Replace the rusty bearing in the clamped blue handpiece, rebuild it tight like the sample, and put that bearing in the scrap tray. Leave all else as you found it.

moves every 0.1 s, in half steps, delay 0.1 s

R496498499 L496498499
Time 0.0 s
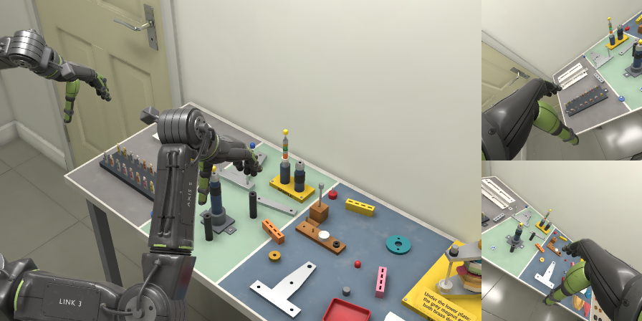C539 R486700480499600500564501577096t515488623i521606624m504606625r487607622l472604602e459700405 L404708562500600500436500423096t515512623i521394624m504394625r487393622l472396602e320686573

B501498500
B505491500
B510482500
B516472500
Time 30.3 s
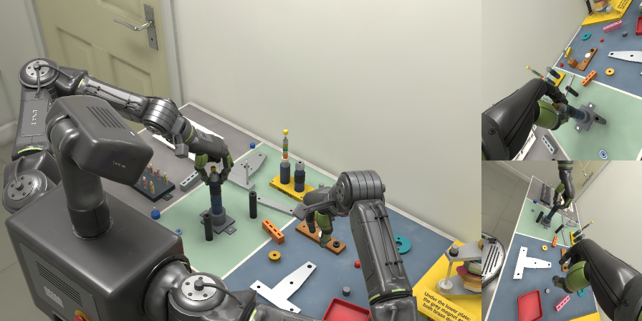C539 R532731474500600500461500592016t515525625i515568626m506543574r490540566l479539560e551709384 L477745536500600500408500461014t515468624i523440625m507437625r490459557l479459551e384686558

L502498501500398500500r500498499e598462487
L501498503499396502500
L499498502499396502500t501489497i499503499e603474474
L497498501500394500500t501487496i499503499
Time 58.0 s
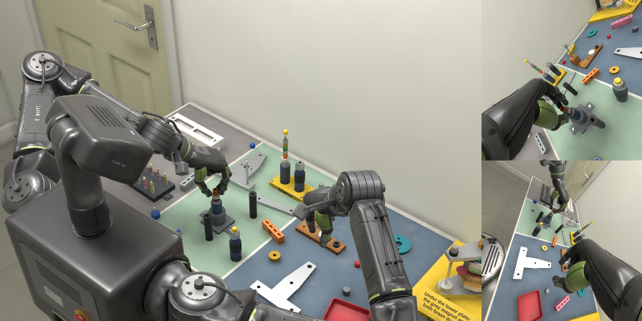C539 R532731474500600500461500592016t515525625i515568626m506543574r490540566l479539560e551709384 L477753536506600502408507462012t515468624i524441626m506440626r490460566l479461559e385682557

Lt500496500i500506499m500500499
Lt500496500i500501499
Lt500499500i500501500
Lt500497499i499502499m500504499
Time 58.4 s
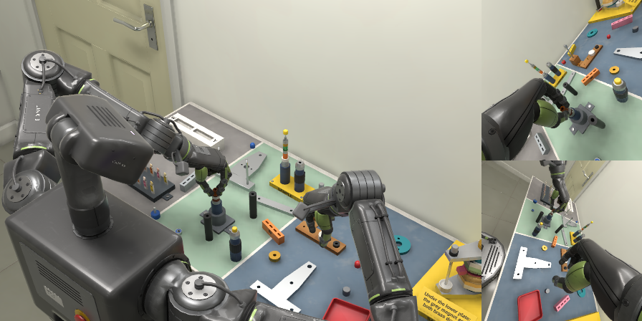C539 R532731474500600500461500592016t515525625i515568626m506543574r490540566l479539560e551709384 L477753536506600502408507462006t515464625i524446625m506440626r490460566l479461559e385682557

Lt501493497i499505498m500506497r500500497l500500498
Lm500505498
Li499504499m500505498r500500497l501500497
Lr500500497
Ll501499498
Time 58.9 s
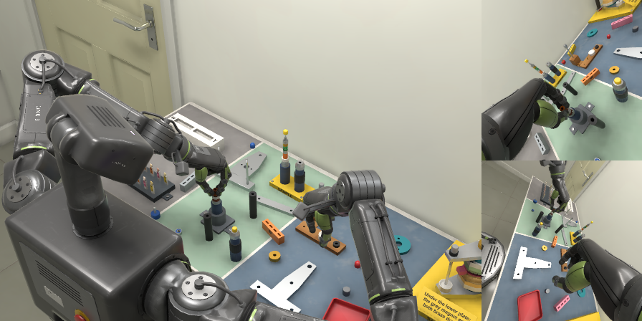C539 R532731474500600500461500592016t515525625i515568626m506543574r490540566l479539560e551709384 L477753536506600502408507462003t515463624i524447625m506441625r490460563l479460556e385682557

Lr500500497l500500498
hold
Lr500499497l500500498
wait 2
L496496499r500499499l500499499
L496494499
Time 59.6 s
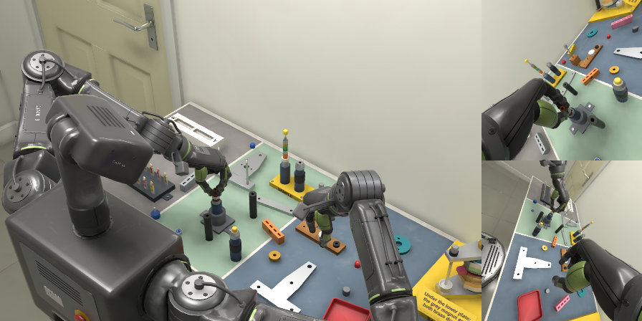C539 R532731474500600500461500592016t515525625i515568626m506543574r490540566l479539560e551709384 L477753536506600502408507462003t515463624i524447625m506441625r490459558l479460553e385682557

L498492499
L498490499t500493498i499504498m499506497r499499499l500499499
L498488499t500492498i499505498m499507497
L498486499t501491497
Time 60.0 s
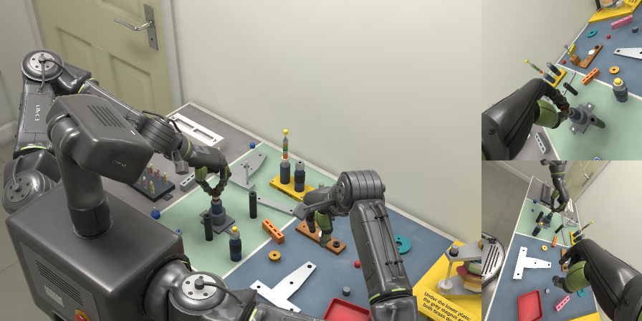C539 R532731474500600500461500592016t515525625i515568626m506543574r490540566l479539560e551709384 L477753536506600502408506462003t515463624i523448625m506441625r490458557l478458552e385682557

L498484499i499503499m500507497r500499499
L498502499t501490497
Lt500491497
hold
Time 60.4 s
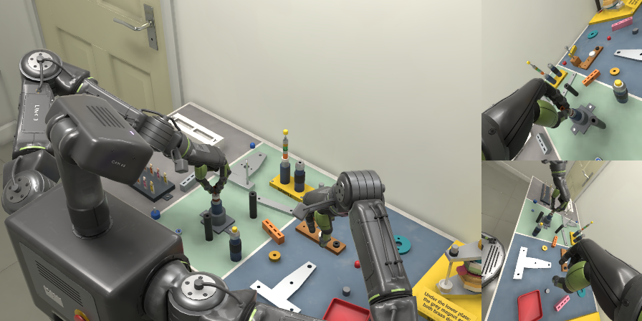C539 R532731474500600500461500592016t515525625i515568626m506543574r490540566l479539560e551709384 L477752536506600503408507462001t516462623i523449625m506442625r490457556l478458551e384681556

hold
hold
hold
L496500499500488500500t500489497i499504499m500508497
L496498499500478500500t500489496
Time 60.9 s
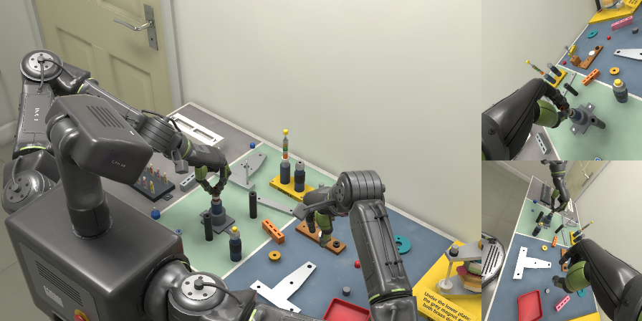C539 R532731474500600500461500592016t515525625i515568626m506543574r490540566l479539560e551709384 L477752536506600503408507461001t516462623i523449625m506442625r490457556l478458551e385682557

L498498499500474500500i499505498m500508496
L498496499500468500500t500491497i499504498
L499496497499442502500t500493498i499502499m500508496e567480494
L501496496499418502500m500507497
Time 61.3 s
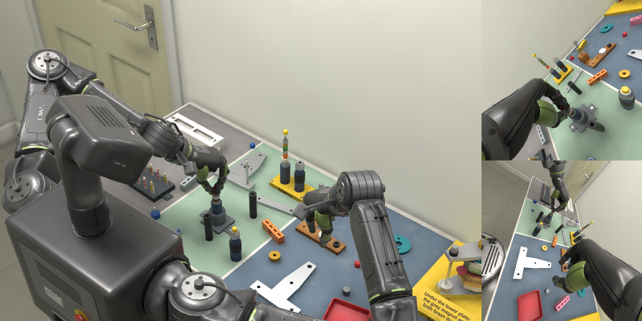C539 R532731474500600500461500592016t515525625i515568626m506543574r490540566l479539560e551709384 L477752536506600504417507444001t515462624i524450625m506441625r490457556l478458551e389681557

L501494496502422501500t500492498e598476481
L499496497502444501500t500490496i499503499m500508496
L496496499500488500500t500488496m500509496
L496496501500534500500t500492498i500502500m500507497
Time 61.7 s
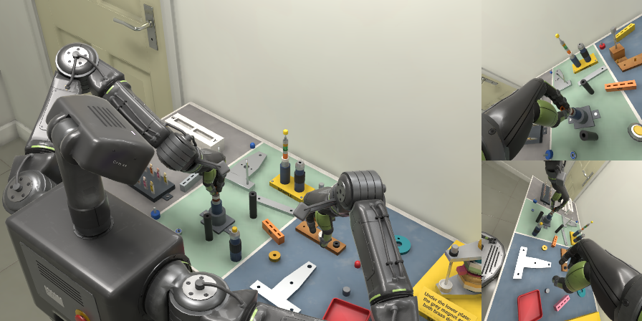C539 R532731474500600500461500592016t515525625i515568626m506543574r490540566l479539560e551709384 L478752536503600506456507411001t515462624i523449625m506441625r490457556l478458551e407677553

L494496505500570500500t500492498e416514515
L495496503501590498500t500491497m499508497
L496496501501592498500t500490496m499509496e399524508
L496498501500588500500t500488496i499503499e422506496
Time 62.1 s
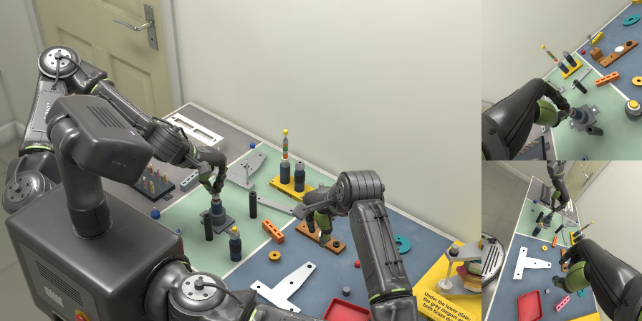C539 R532731474500600500461500592016t515525625i515568626m506543574r490540566l479539560e551709384 L477751536505600504423506437001t515462624i524450625m506441625r490457556l478458551e392680556

L497496501499578497500i499504498m500510495e447492490
L499494502499566497500t500488496
L499494502499556497500
L499496502501552498500e485530508
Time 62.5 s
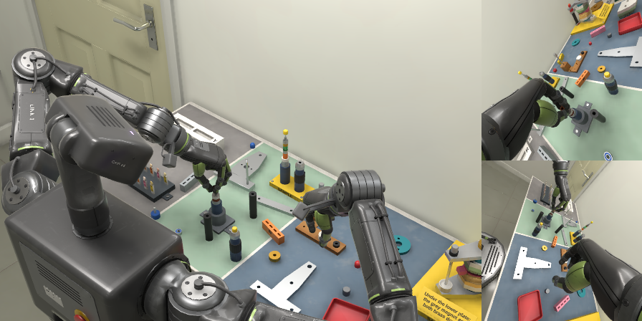C539 R532731474500600500461500592016t515525625i515568626m506543574r490540566l479539560e551709384 L477751536506600501401506490000t515461624i524451625m506441625r490457556l478458551e380679555

L499496504501554498500e486556517
L497498503500552500500t500490497i499501500m500510496
L497498501500522500500t500491497m500509496
L497498497500480500500l500500499
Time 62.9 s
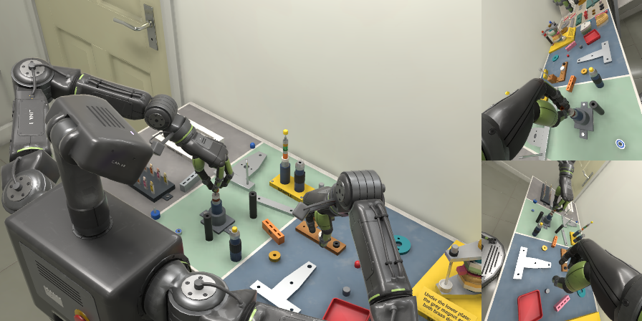C539 R532731474500600500461500592016t515525625i515568626m506543574r490540566l479539560e551709384 L477750537506600498404506528000t515461624i524450625m506441625r490457556l478458551e378688558

L498496493501454498500t500492497
L498496493500446500500e501486496
L497496495500444500500t500491497e505516506
L498498499500444500500t500489496m499510495e509532511
